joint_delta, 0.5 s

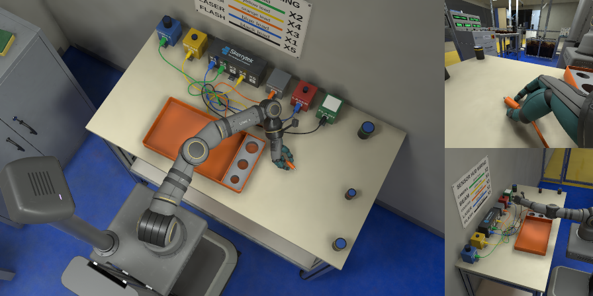R joints -13 87 -71 47 23 94 164, 498 -244 11, 2 -67 -74, -100 -4 0, 10, tips 13 23 104, 13 55 106, 6 36 62. Torso joints 532. Base. Camera -41 -344 1619, 28 20 -94, 50 -87 -3

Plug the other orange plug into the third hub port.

R501501501500501499500490t500510498i501489498m500500500 B500500500
